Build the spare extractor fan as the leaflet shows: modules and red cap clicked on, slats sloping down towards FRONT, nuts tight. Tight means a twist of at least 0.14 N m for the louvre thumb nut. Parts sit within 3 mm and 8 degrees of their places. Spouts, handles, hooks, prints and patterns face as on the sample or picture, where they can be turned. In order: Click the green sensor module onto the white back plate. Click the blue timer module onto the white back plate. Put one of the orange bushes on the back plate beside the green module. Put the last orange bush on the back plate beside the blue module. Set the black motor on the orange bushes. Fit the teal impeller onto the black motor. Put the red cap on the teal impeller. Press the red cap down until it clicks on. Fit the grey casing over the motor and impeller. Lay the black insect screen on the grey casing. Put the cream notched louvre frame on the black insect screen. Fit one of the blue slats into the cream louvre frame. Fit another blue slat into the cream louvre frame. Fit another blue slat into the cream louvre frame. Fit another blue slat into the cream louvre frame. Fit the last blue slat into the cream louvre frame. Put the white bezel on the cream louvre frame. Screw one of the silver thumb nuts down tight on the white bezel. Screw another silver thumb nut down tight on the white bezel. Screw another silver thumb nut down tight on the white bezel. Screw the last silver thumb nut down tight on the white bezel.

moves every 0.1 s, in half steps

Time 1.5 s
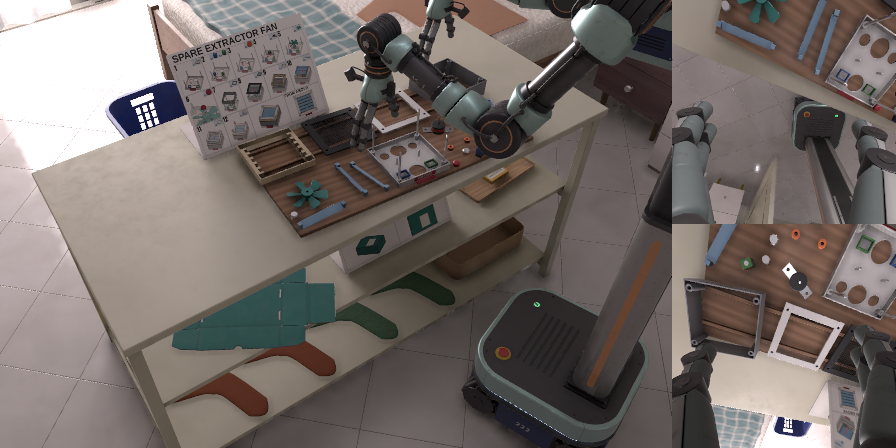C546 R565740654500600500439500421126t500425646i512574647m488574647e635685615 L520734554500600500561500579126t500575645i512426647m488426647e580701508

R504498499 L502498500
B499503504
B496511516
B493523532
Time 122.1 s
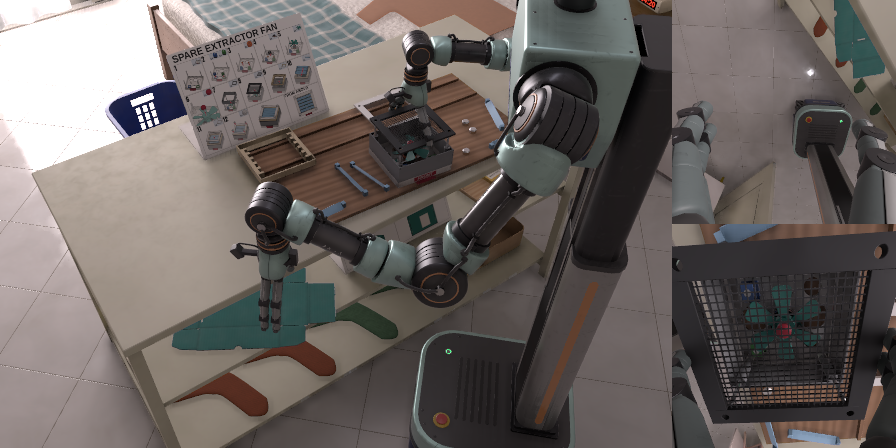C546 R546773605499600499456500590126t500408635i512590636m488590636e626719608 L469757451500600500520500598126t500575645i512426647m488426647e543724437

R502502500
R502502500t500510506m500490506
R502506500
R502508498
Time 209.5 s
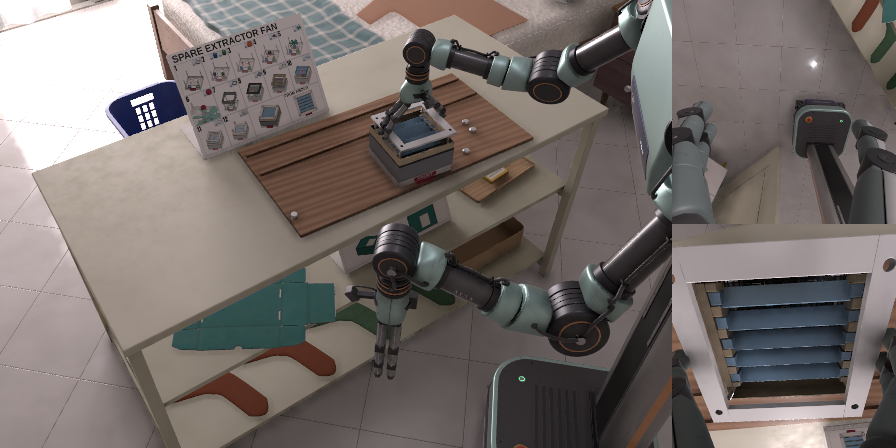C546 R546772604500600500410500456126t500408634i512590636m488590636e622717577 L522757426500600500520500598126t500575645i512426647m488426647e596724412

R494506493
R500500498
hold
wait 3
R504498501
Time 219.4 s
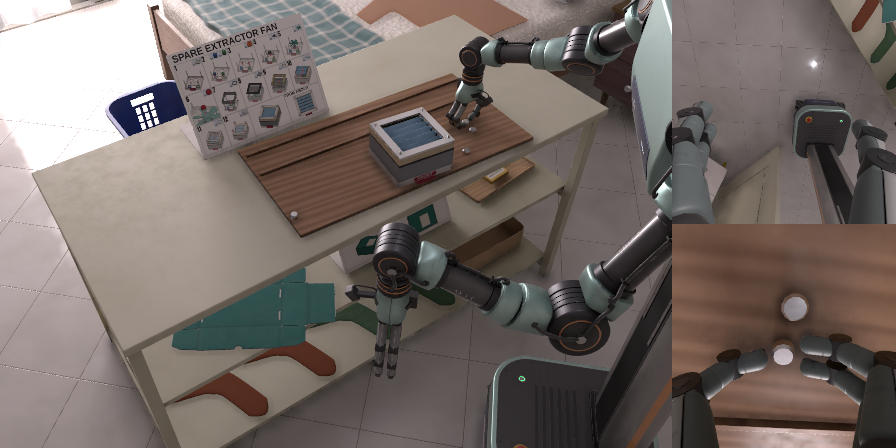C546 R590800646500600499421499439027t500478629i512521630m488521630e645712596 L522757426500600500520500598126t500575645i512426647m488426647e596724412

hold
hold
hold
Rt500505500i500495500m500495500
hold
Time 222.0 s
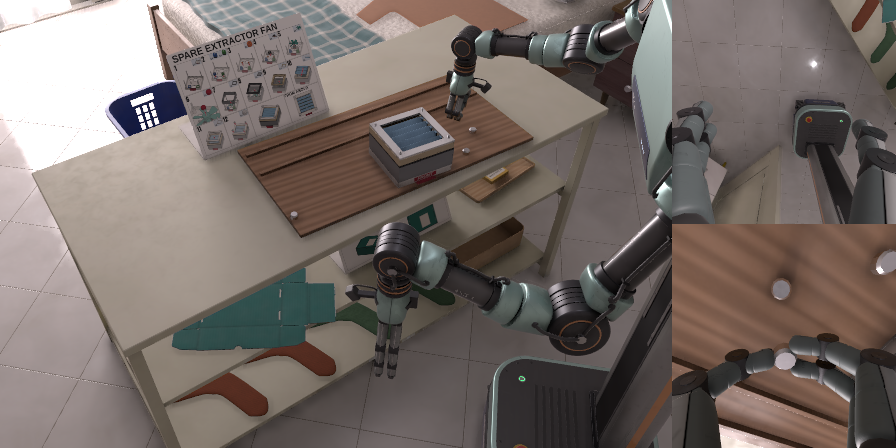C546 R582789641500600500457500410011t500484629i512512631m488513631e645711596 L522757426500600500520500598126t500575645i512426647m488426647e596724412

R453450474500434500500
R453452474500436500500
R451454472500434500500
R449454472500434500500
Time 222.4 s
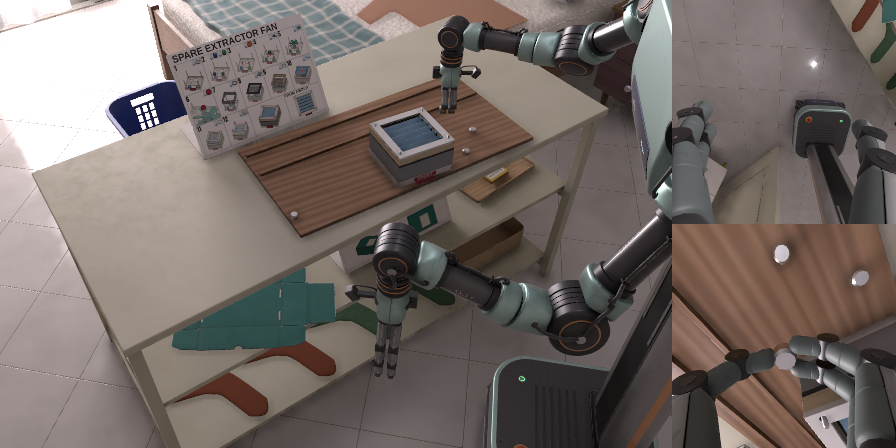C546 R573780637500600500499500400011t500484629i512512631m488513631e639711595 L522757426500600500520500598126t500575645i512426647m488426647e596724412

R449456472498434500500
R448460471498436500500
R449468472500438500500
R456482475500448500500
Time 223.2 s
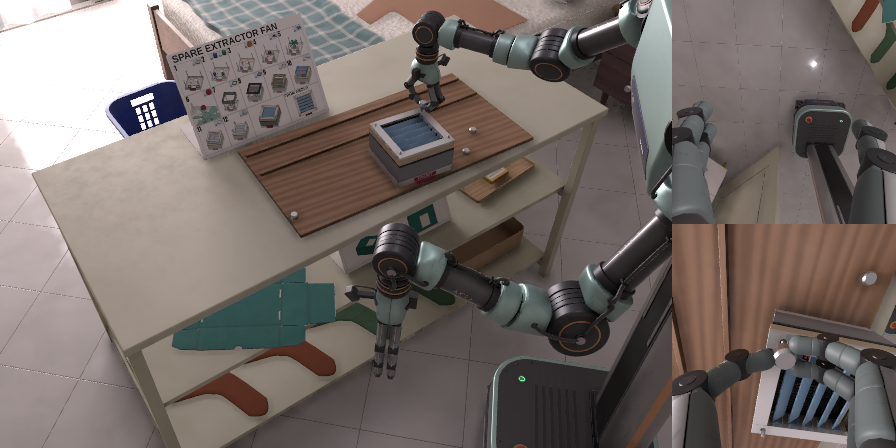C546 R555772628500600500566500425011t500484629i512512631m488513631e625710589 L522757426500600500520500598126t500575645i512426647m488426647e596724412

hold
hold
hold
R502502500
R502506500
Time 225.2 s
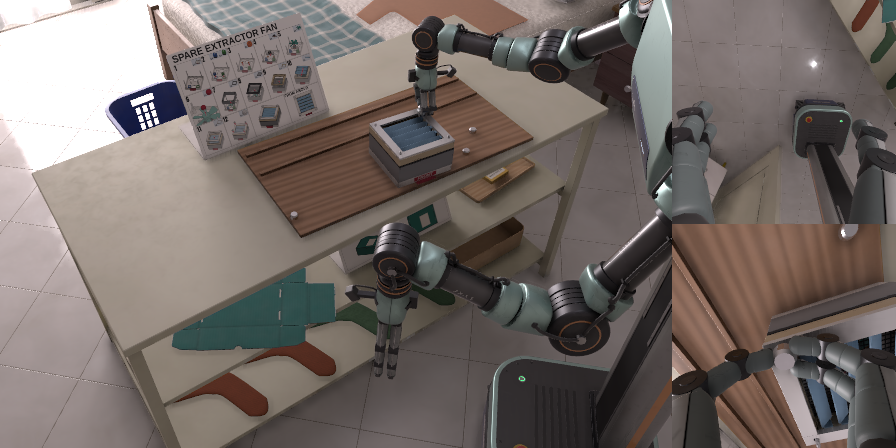C546 R555776628500600499520499402012t500484629i512512630m488513630e624710588 L522757426500600500520500598126t500575645i512426647m488426647e596724412

R502498500500610500500
R502498500500610500500
R502498500500610500500
R502498500500610498500
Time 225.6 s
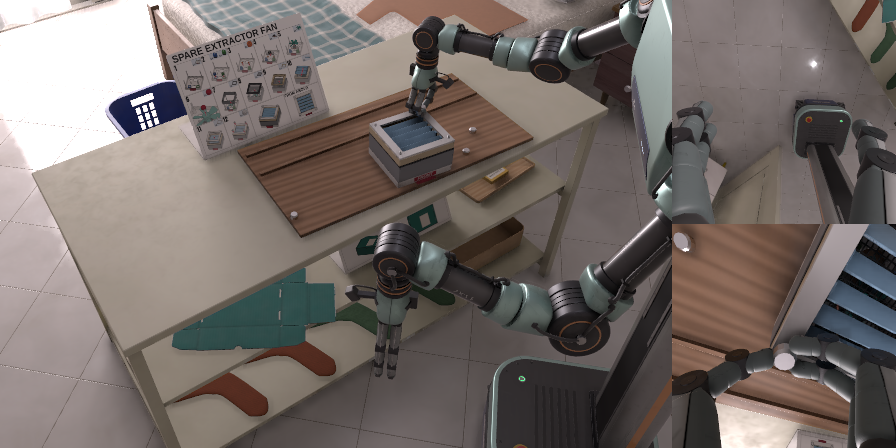C546 R555776628499600499434499425011t500484629i512512630m488513630e625710588 L522757426500600500520500598126t500575645i512426647m488426647e596724412

R500498500500610498500
R500498500500612500500
R502498500500612500500
R504498499500612498500
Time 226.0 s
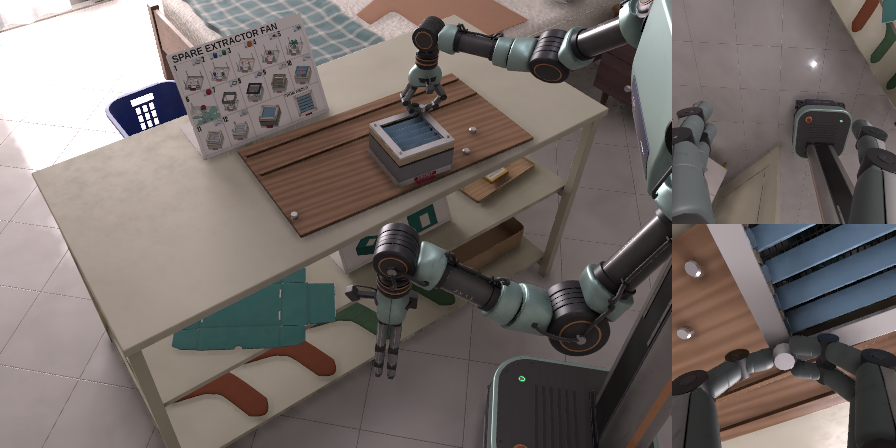C546 R555776628499600499400499498012t500484630i512512630m488513630e624710588 L522757426500600500520500598126t500575645i512426647m488426647e596724412

R504498499500612498500
R502498500500608500500
R502498500500610500500
R504498499500612498500
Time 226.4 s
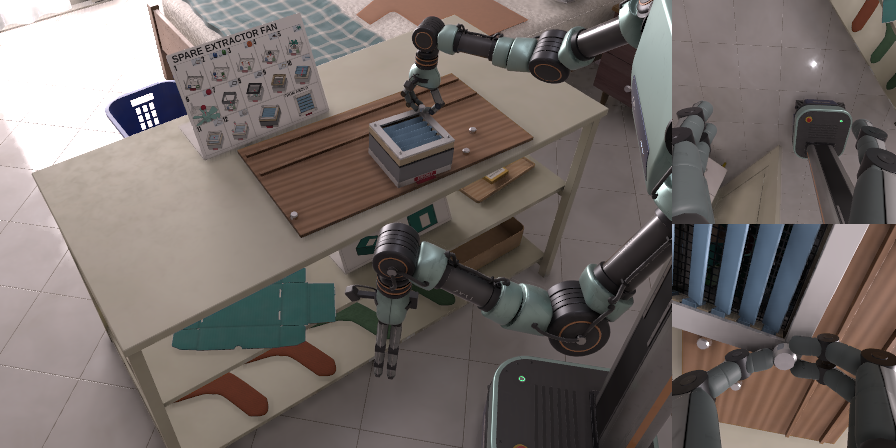C546 R555776628499600500430500572012t500484630i512512630m488513630e624710588 L522757426500600500520500598126t500575645i512426647m488426647e596724412

R504498499500612498500
R502498500500610500500
R502498500500612500500
R504498499500608500500
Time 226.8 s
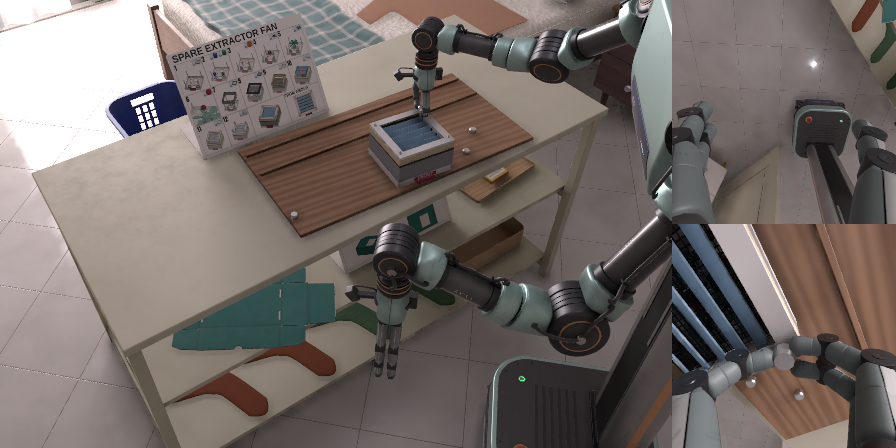C546 R555776628500600500505500600012t500484630i512512630m488513630e624710588 L522757426500600500520500598126t500575645i512426647m488426647e596724412

R504498499500612500500
R504498499500610500500
R504498499498612500500
R504498499498610500500
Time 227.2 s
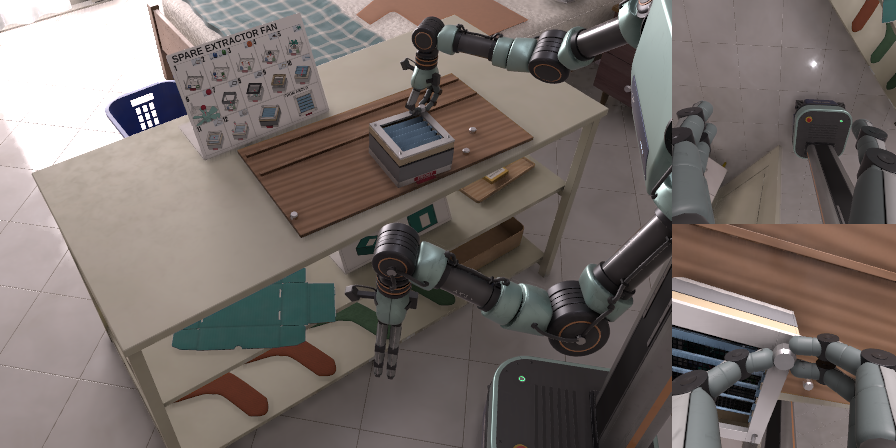C546 R555776628500600500576500565012t500484630i512512630m488513630e624710588 L522757426500600500520500598126t500575645i512426647m488426647e596724412

R502498500500612500500
R502498500500610500500t500505498i500496499m500496499
R502498500500608500500t500502499i500499499m500499499
R502498500500604500500t500499500i500501500m500501500
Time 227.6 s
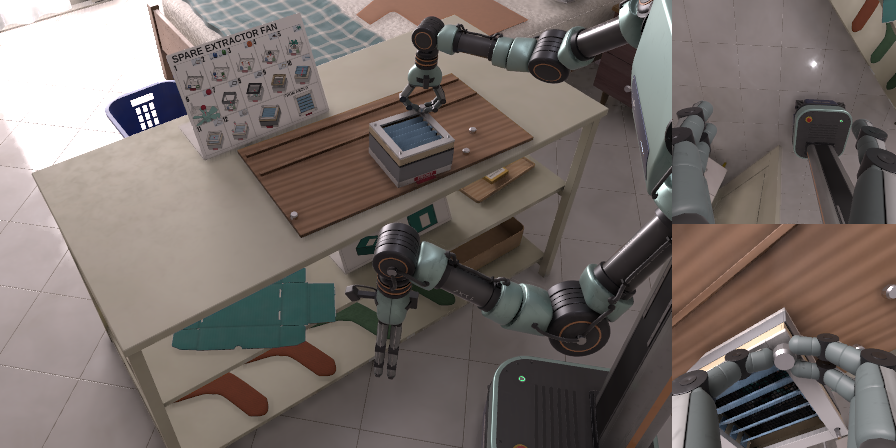C546 R555776628500600500599500490012t500484630i512512630m488513630e624710588 L522757426500600500520500598126t500575645i512426647m488426647e596724412

R502500500500564500500t500498500i500502500m500502500
Rt500496500i500504500m500503500
R503498497500504500500i500504500m500503500
hold
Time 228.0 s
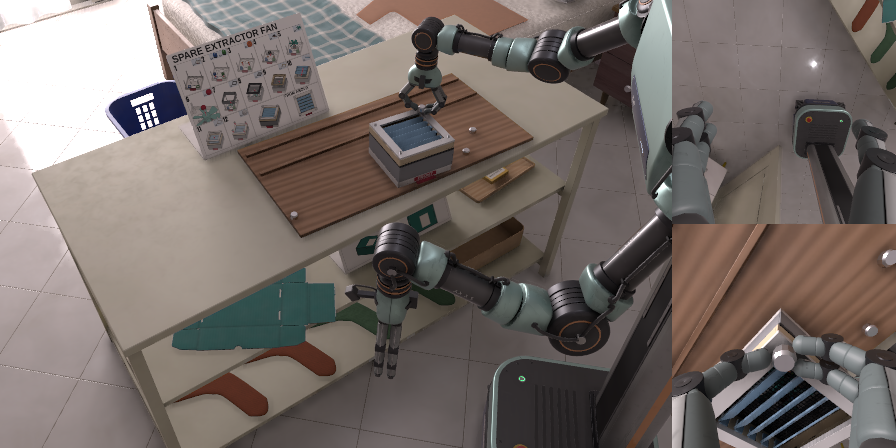C546 R555776628500600500595500470019t500480630i512516630m488516630e624710588 L522757426500600500520500598126t500575645i512426647m488426647e596724412

Ri500503500m500502500
R502496498500492500500m500502500
R502494498498456502500t500501499
R502494498500418502500
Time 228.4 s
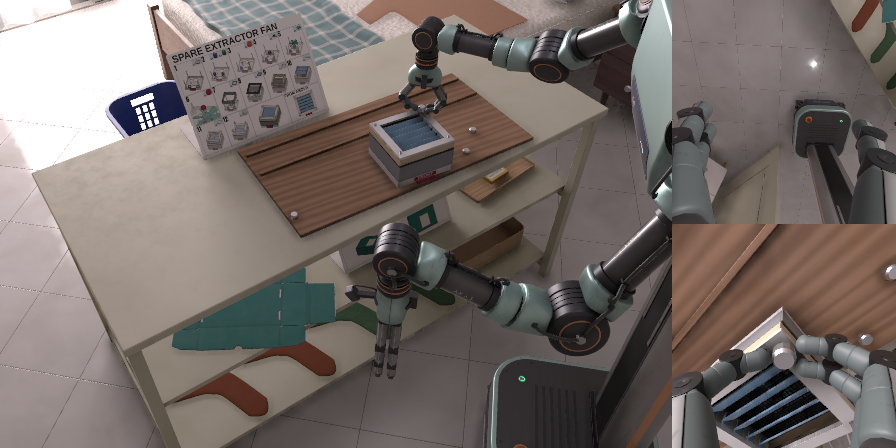C546 R555776628500600499600500492021t500480629i512518630m488518630e624710588 L522757426500600500520500598126t500575645i512426647m488426647e596724412

R503494497500398500500t500501500
R503496497500396500500
R502496498500394502500
R502498498500394502500
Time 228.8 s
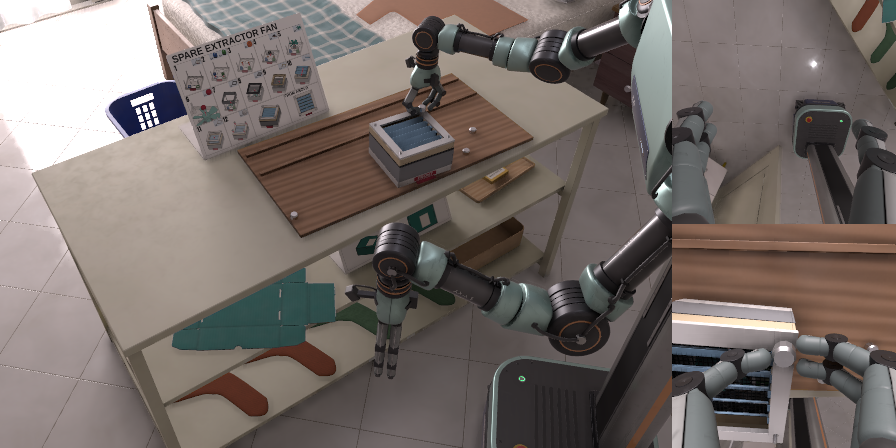C546 R555775627500600499583501556021t500480630i512518630m488518630e625710588 L522757426500600500520500598126t500575645i512426647m488426647e596724412

R502498500500394500500
R502498500500394500500
R502496498500394502500
R502498498500394502500
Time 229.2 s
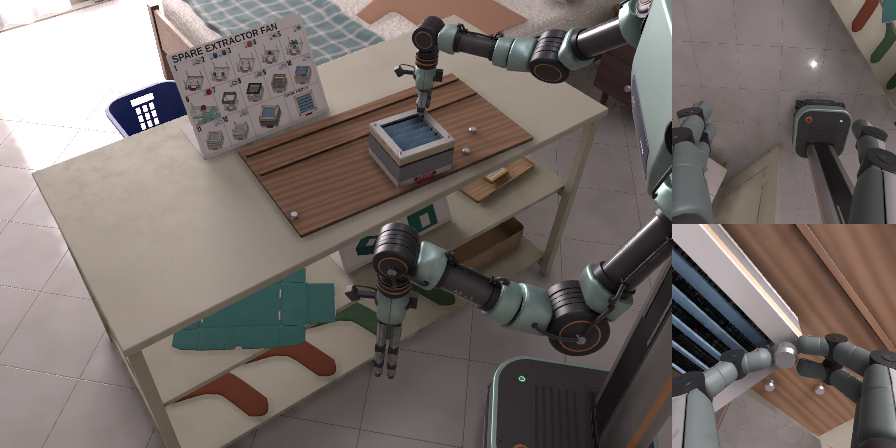C546 R555775627500600499509501600021t500481630i512518630m488518630e625710588 L522757426500600500520500598126t500575645i512426647m488426647e596724412

R504498499500392500500
R502498500500394500500
R502496498500394502500
R502496498500394502500
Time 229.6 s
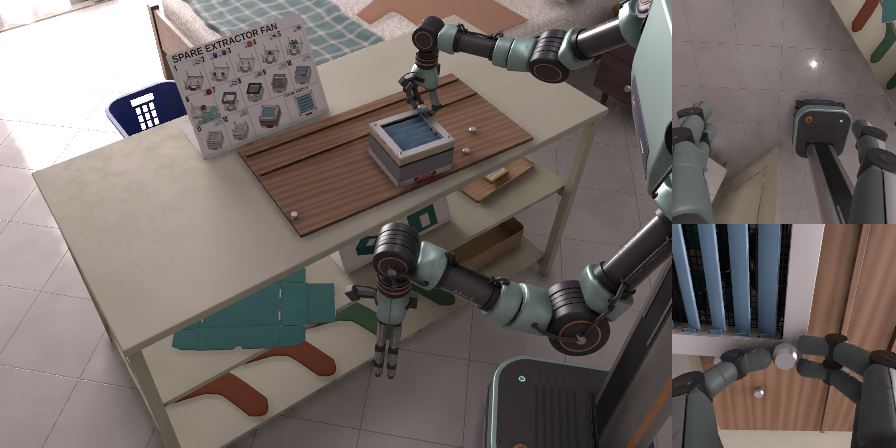C546 R555775627500600499436500577021t500481630i512518630m488518630e624710588 L522757426500600500520500598126t500575645i512426647m488426647e596724412

R504498499500392500500
R502498500500394500500
R502498498500392502500
R502498498500394502500
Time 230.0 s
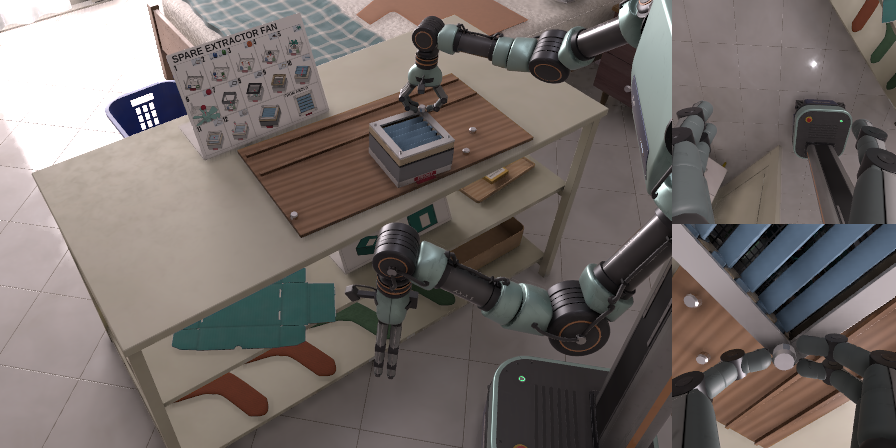C546 R555776627500600499400500508021t500481630i512518630m488518630e624710588 L522757426500600500520500598126t500575645i512426647m488426647e596724412

R504496499502394500500
R502496500502396500500
R502498498500394500500
R502498498498394500500
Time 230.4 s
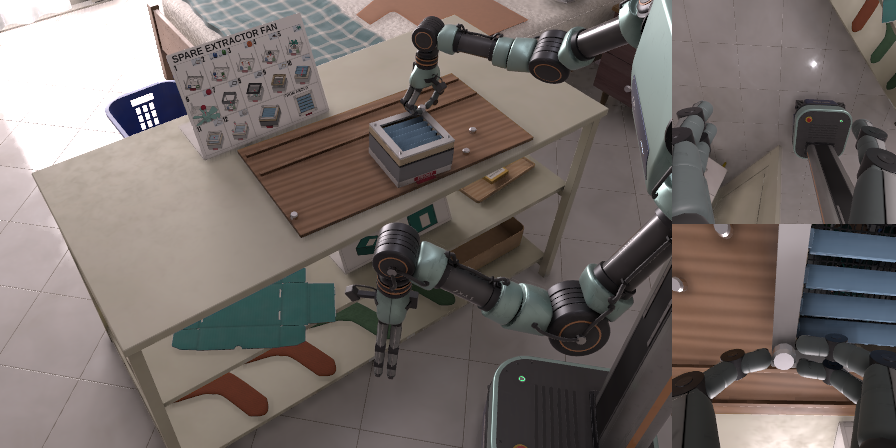C546 R555775627500600500424500435021t500481630i512518630m488518630e624710588 L522757426500600500520500598126t500575645i512426647m488426647e596724412

R502498498500394502500
R502496500500396502500
R504496499500396500500
R502496500500394500500
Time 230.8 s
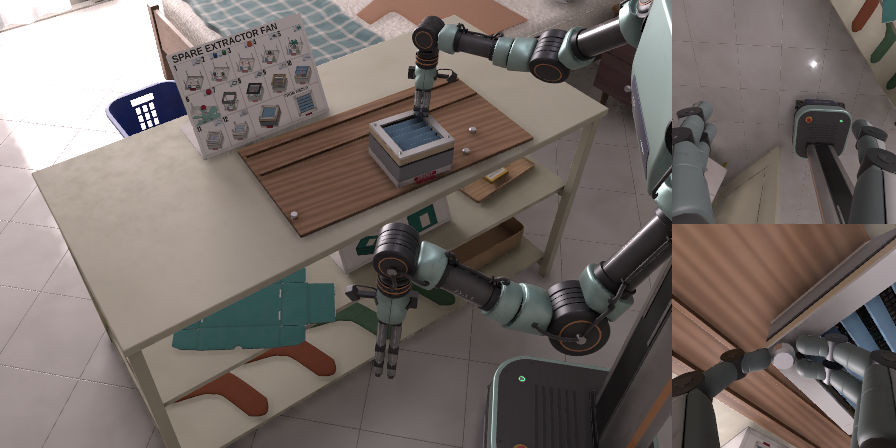C546 R555775628500600499491499400021t500480630i512518630m488518630e624710588 L522757426500600500520500598126t500575645i512426647m488426647e596724412

R502498498500392502500
R502498498500394502500t500504500i500496501m500496501
R504498499502394500500t500502500m500495500
R502498498502402500500t500500499i500495500
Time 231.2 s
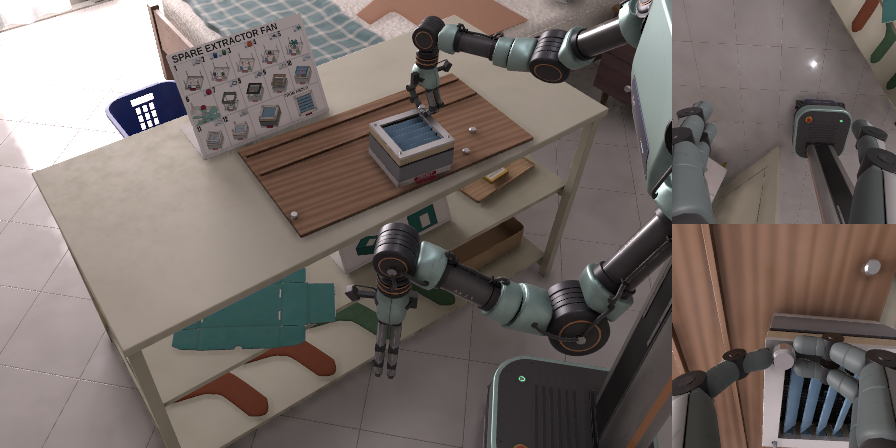C546 R555775628500600500563500423016t500482630i512515631m488515631e625710588 L522757426500600500520500598126t500575645i512426647m488426647e596724412

R501498496500436500500t500501499i500500499m500500499
Rt500503498i500499498m500500499
R503498497500496500500t500506497i500498498m500498498
Rt500507497i500497498m500497498
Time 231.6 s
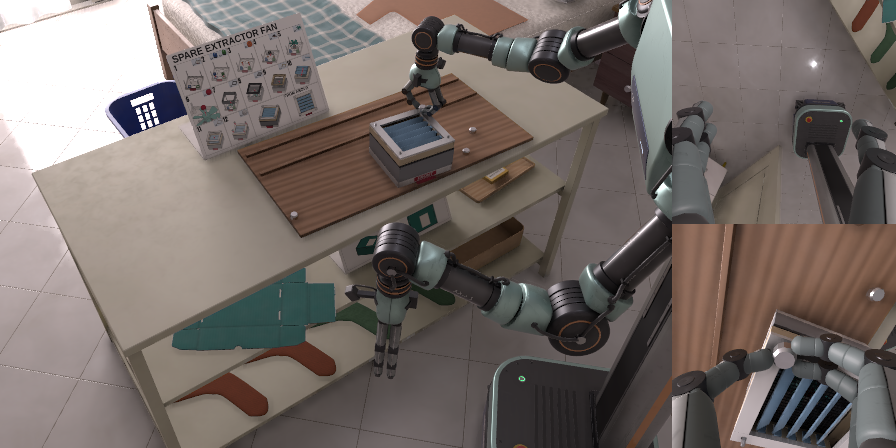C546 R555776628500600500577500436014t500483629i512514629m488514629e624710588 L522757426500600500520500598126t500575645i512426647m488426647e596724412

Ri500496499m500496499
R502496498500508502500t500506498
R502496498500544500500
R502496498500582500500i500495498m500496498
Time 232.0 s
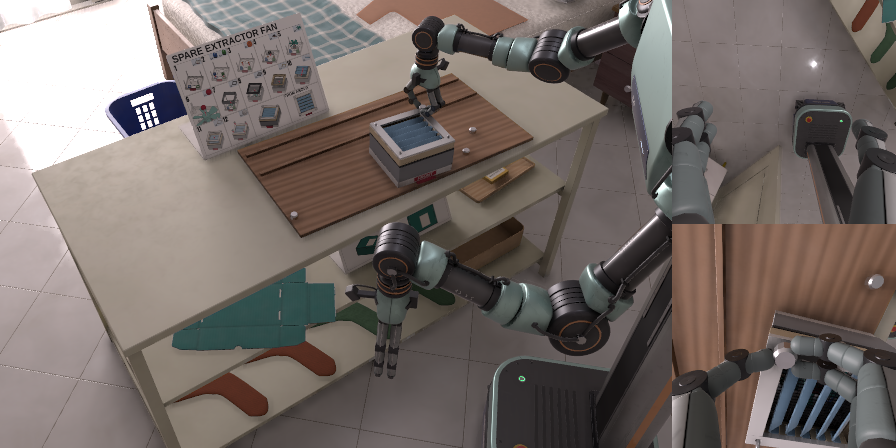C546 R555776628500600499561499421013t500484629i512514630m488513630e624710588 L522757426500600500520500598126t500575645i512426647m488426647e596724412

R502498498500602500500t500506497
R503498497500606500500
R502496498500606500500
R502496498500606500500
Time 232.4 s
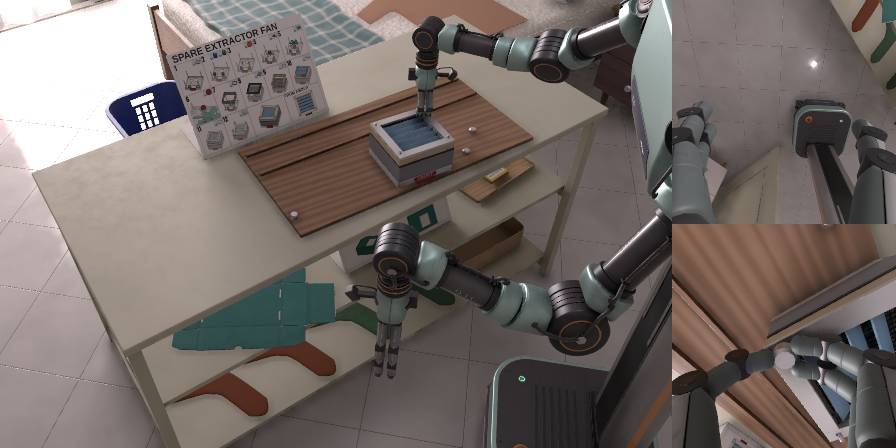C546 R555776628500600499498499400012t500484629i512513630m488513630e624710588 L522757426500600500520500598126t500575645i512426647m488426647e596724412

R501496496500606500500
R501496496502606500500
R502496498500606500500
R502496498500608500500
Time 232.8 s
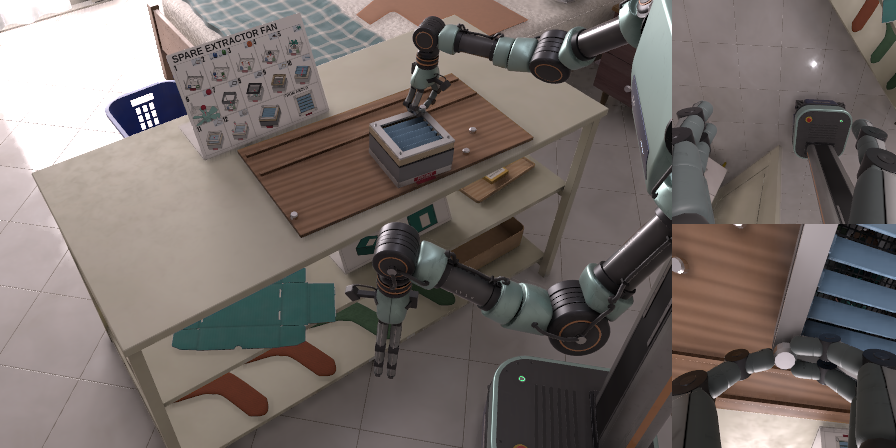C546 R555776628499600499428499431012t500484629i512513630m488513630e625710588 L522757426500600500520500598126t500575645i512426647m488426647e596724412

R502496498500606498500
R502496498500604498500
R502496498500606500500
R502496498502606500500
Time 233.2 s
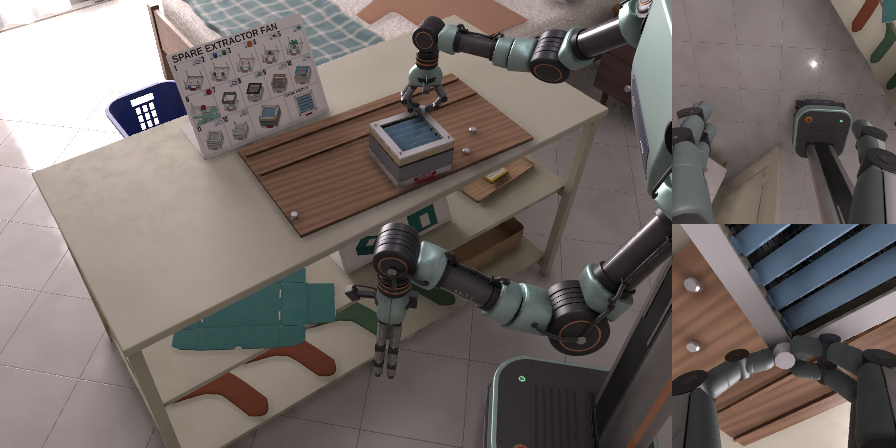C546 R555776627500600499401500512012t500484629i512513630m488513630e625710588 L522757426500600500520500598126t500575645i512426647m488426647e596724412

R502496498500606500500
R502496500500606500500
R502496500500608500500
R502496500500606498500
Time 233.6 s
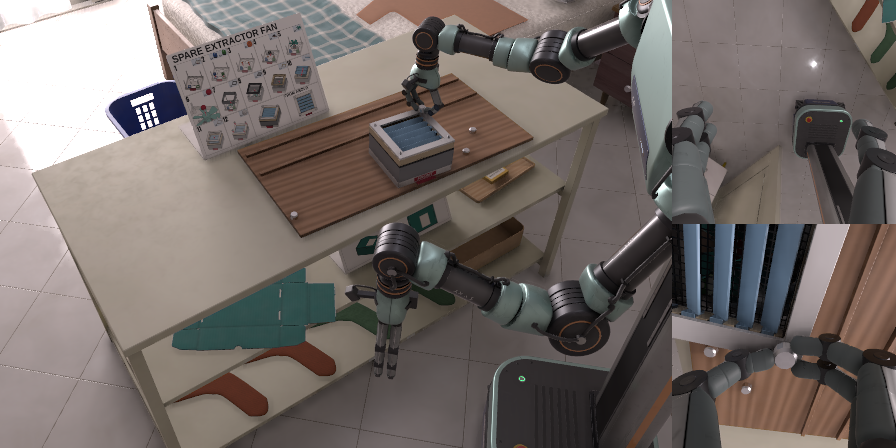C546 R555776627500600500438500578012t500484629i512513630m488513630e625711588 L522757426500600500520500598126t500575645i512426647m488426647e596724412

R502496500500604498500
R502496500500608500500
R502496500500606500500
R504496499500606500500
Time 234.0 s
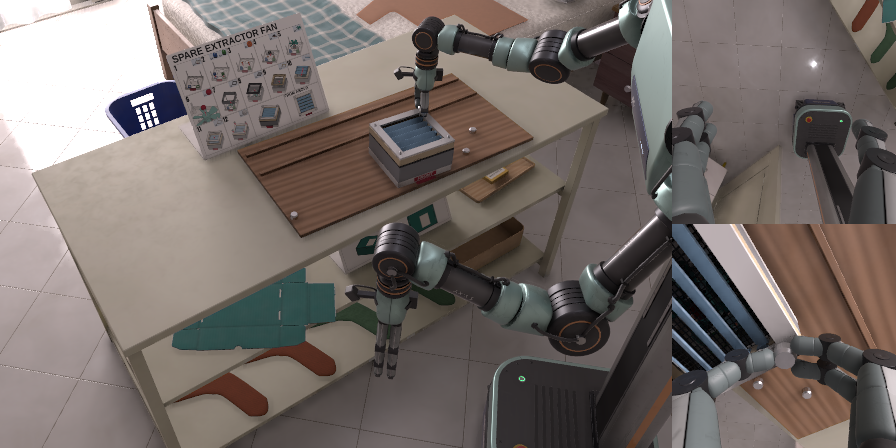C546 R555776627500600499512501599012t500484629i512513630m488513630e625710588 L522757426500600500520500598126t500575645i512426647m488426647e596724412

R504496499500604500500
R504496499500606500500
R502496500500608498500
R502496500500606498500
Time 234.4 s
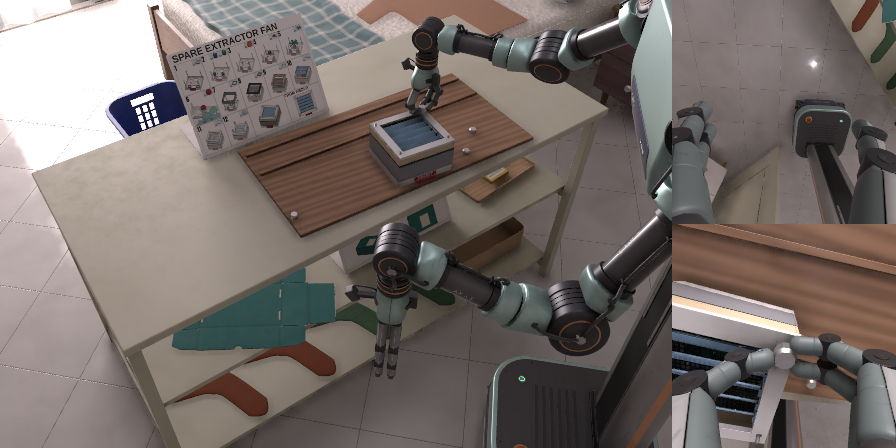C546 R555776627500600500579500562012t500484629i512513630m488513630e624710588 L522757426500600500520500598126t500575645i512426647m488426647e596724412

R502496500500608500500
R504496499500606502500t500505498i500496499m500496499
R503496497500604500500t500502499i500499499m500499499
R503496497500600500500t500499500i500501500m500501500
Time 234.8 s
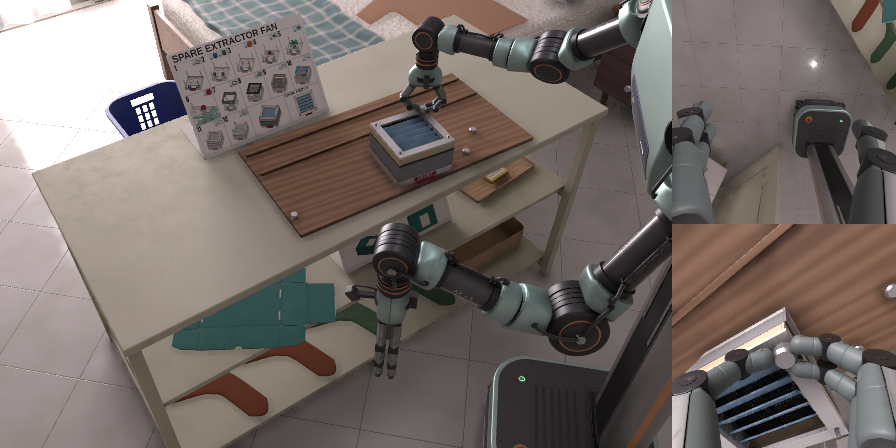C546 R555776628500600500600500498013t500484629i512513630m488513630e625710588 L522757426500600500520500598126t500575645i512426647m488426647e596724412

R502496498500564500500t500498500i500502500m500502500
Rt500496500i500503500m500504500
Ri500503500m500503500
Rt500498500
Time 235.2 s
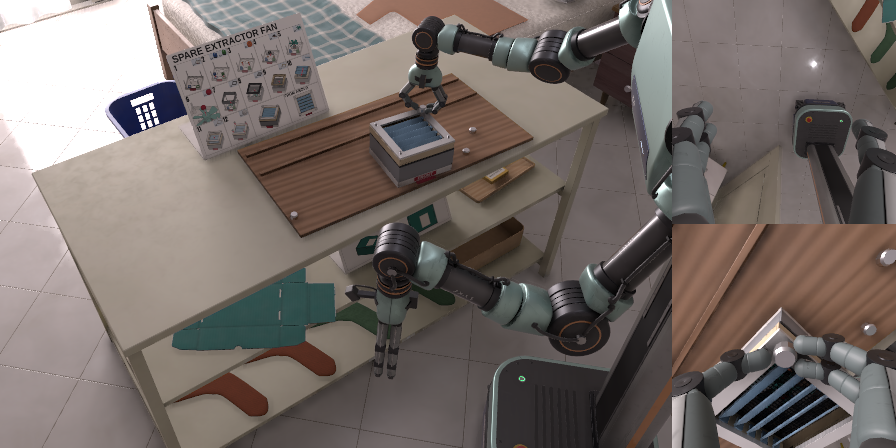C546 R555775628500600500595500470020t500480630i512517630m488517630e624710588 L522757426500600500520500598126t500575645i512426647m488426647e596724412

R502498498500492500500i500502500m500501500
R503498497500456500500m500501500
R504496499500418500500
R504496499500400502500t500501500
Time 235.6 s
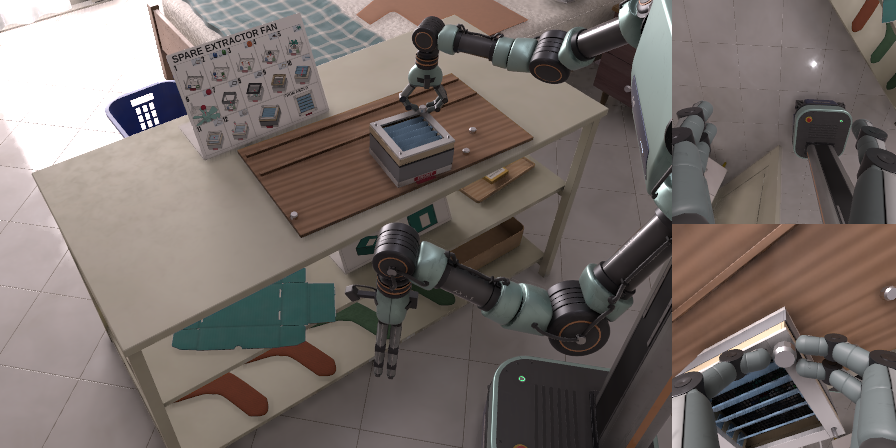C546 R555775628500600500599500511021t500480630i512518630m488518630e625710588 L522757426500600500520500598126t500575645i512426647m488426647e596724412

R504496499500394502500
R503498497500394500500
R502498498500394500500
R502498498500394500500
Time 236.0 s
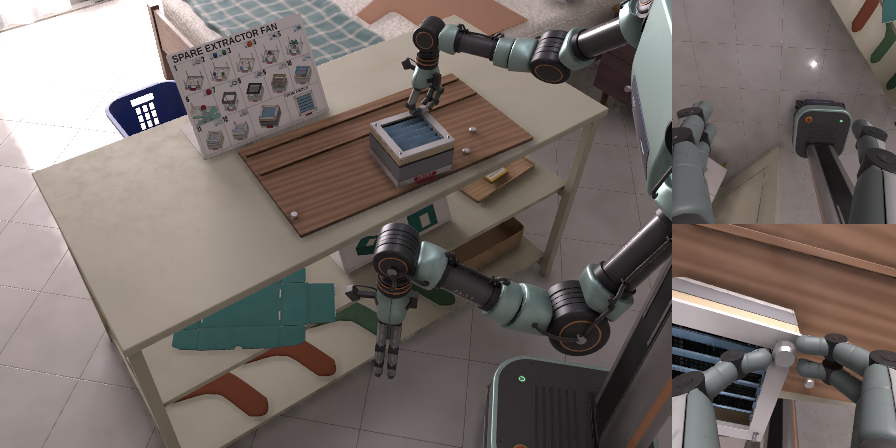C546 R555775627500600500562500578020t500481630i512518630m488518630e625711588 L522757426500600500520500598126t500575645i512426647m488426647e596724412

R502498500500394500500
R502496500500396500500
R502496498500394502500
R502498498500392502500
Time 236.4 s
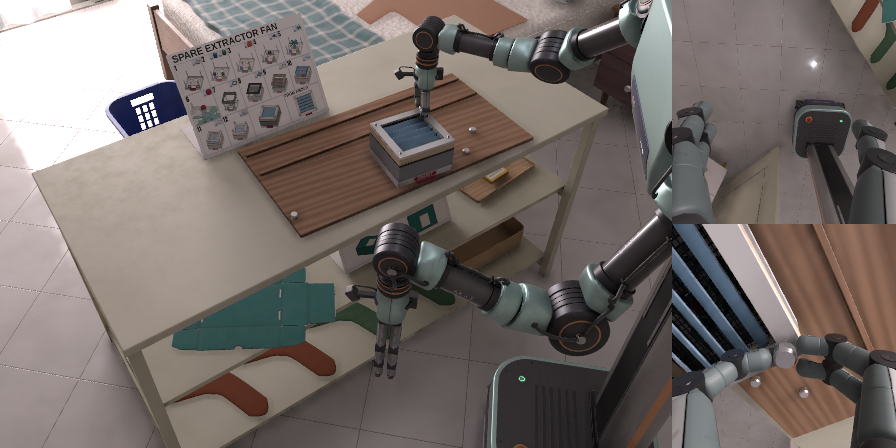C546 R555775627500600500489500599020t500481630i512518630m488518630e625711588 L522757426500600500520500598126t500575645i512426647m488426647e596724412

R504498499500394500500
R502496500500394500500
R502498498500394500500
R502498498500394502500
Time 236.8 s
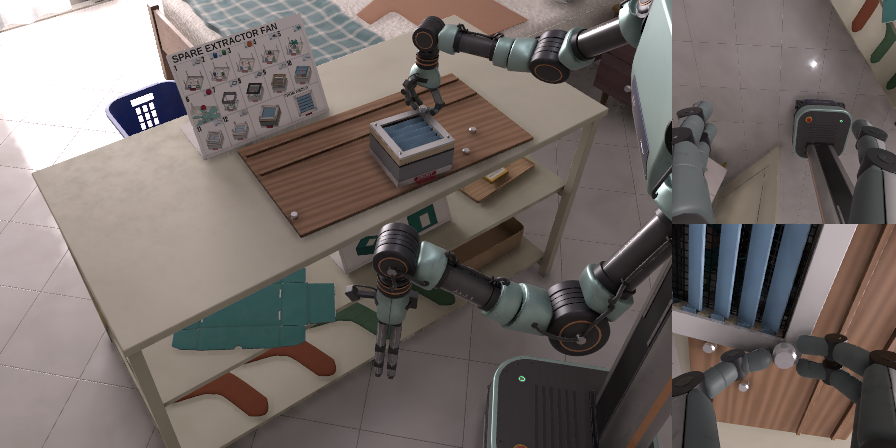C546 R555775627500600500422500563020t500481630i512518630m488518630e625710588 L522757426500600500520500598126t500575645i512426647m488426647e596724412

R502498498500394502500
R504496499500394500500
R504496499500396500500
R502498500500396500500
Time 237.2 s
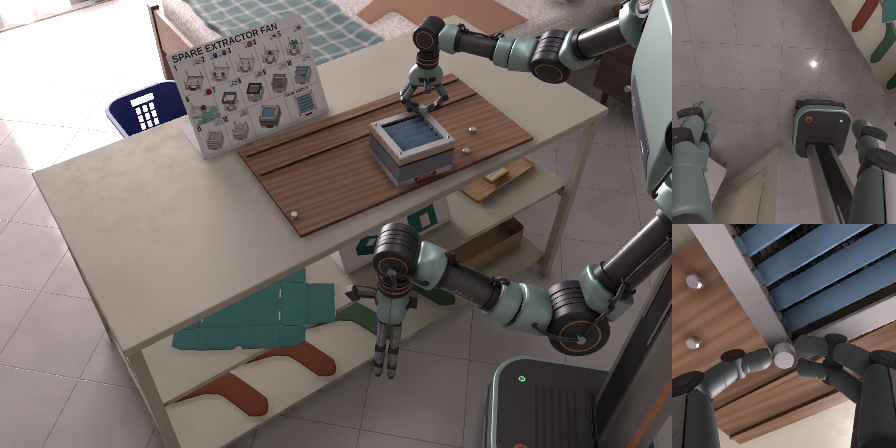C546 R556775627500600499400500499020t500481630i512518630m488518630e625711588 L522757426500600500520500598126t500575645i512426647m488426647e596724412

R502498500500394500500
R502498498500392502500
R502498498500396502500
R502498498500394500500
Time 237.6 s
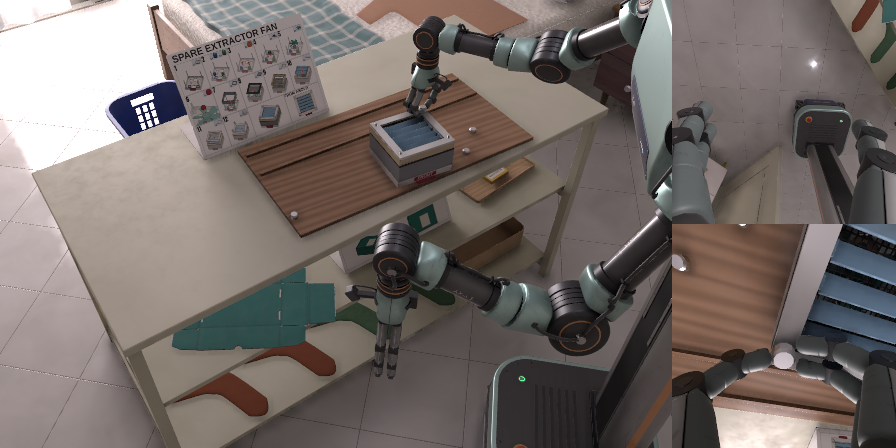C546 R556775627500600499430499429020t500481630i512518630m488518630e625711588 L522757426500600500520500598126t500575645i512426647m488426647e596724412

R502496498500394500500
R502496498500394502500
R502498500500392502500
R502498500500394500500
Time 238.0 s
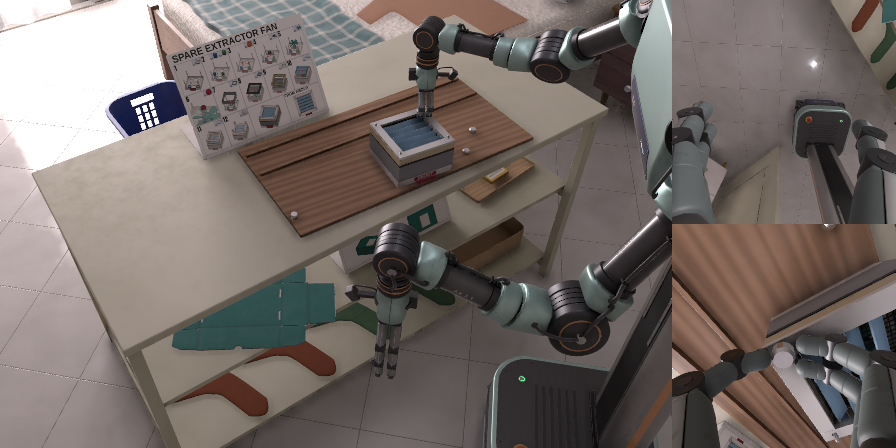C546 R556775627500600499501499400021t500480630i512518630m488518630e625710588 L522757426500600500520500598126t500575645i512426647m488426647e596724412

R502496498502392500500i500496501m500496501
R502498498502392502500
R503500497500402502500i500495500m500495500
R504498499500440500500t500503499i500499499m500499499
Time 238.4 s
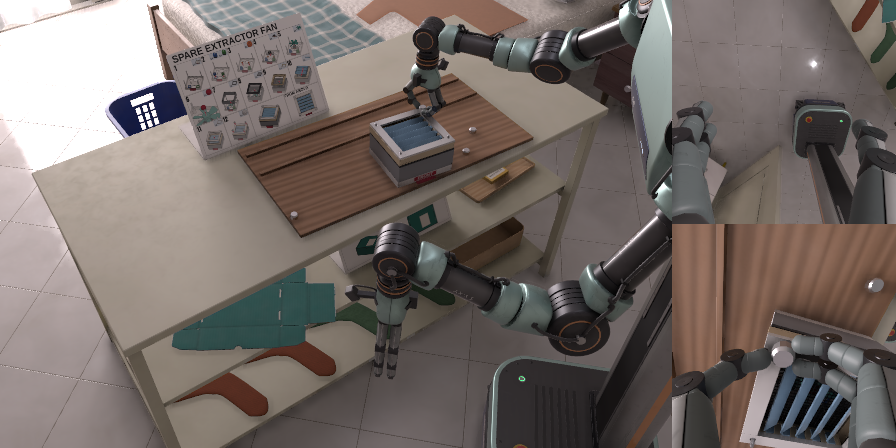C546 R555776627500600500571500429017t500481630i512515631m488514631e625711588 L522757426500600500520500598126t500575645i512426647m488426647e596724412

R502498500500478500500t500505498i500498498m500498498
Rt500508497i500497498m500497498
Rt500507497i500496498
R503496497500508500500i500495498m500497499
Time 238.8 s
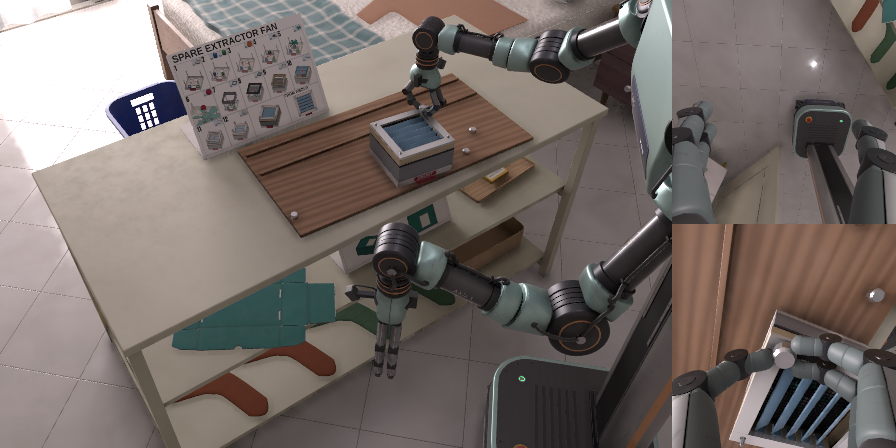C546 R555776628500600499577500436013t500484629i512514630m488513629e625710588 L522757426500600500520500598126t500575645i512426647m488426647e596724412

R503496497500544500500t500506497m500496499
R503496497500584500500
R502496498500602500500
R502498498500604500500
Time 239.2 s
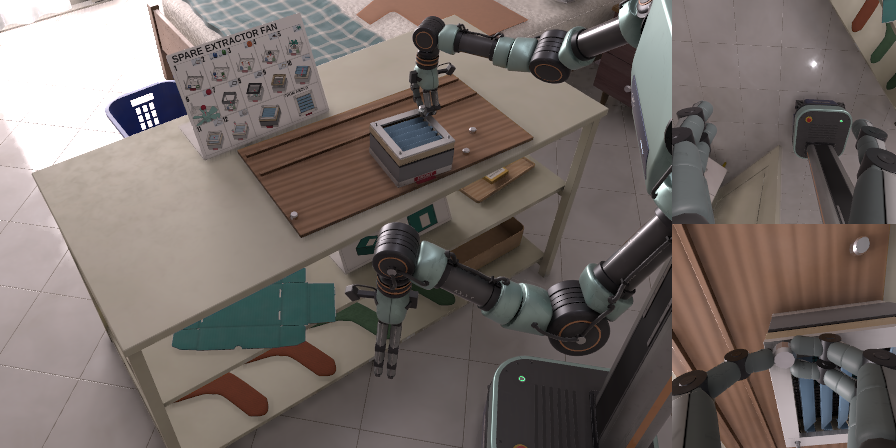C546 R556776628500600499528499404013t500484629i512514630m488513630e625710588 L522757426500600500520500598126t500575645i512426647m488426647e596724412

R502498498500604500500
R502496498500608500500
R502496498500606500500
R502496498502606500500
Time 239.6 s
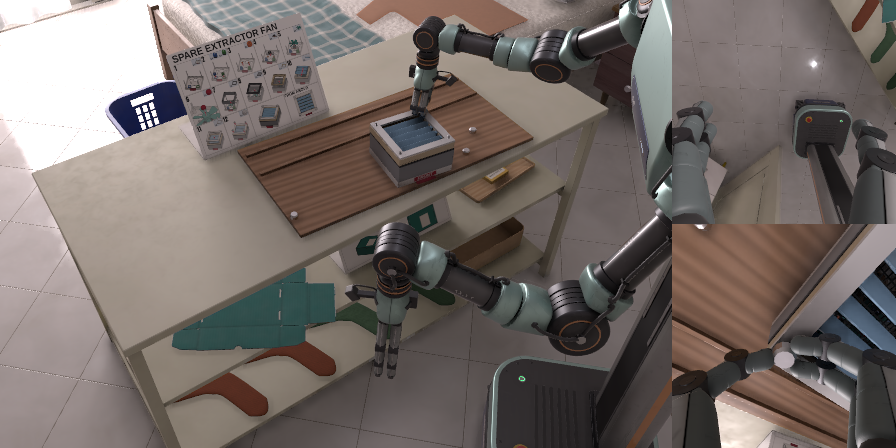C546 R556776628499600499452499412013t500484629i512514630m488513630e625710588 L522757426500600500520500598126t500575645i512426647m488426647e596724412

R502496498500608498500
R501496496500606500500
R501496496500606500500
R502496498500608500500
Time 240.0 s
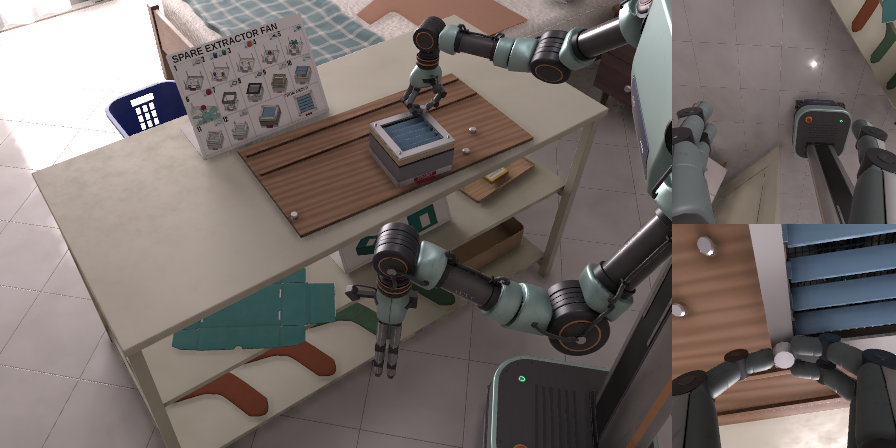C546 R556776628499600499404499472013t500484629i512514630m488513630e625711588 L522757426500600500520500598126t500575645i512426647m488426647e596724412

R502496498500606498500
R502496498500608498500
R502496498500606500500
R502496498500606500500t500506497
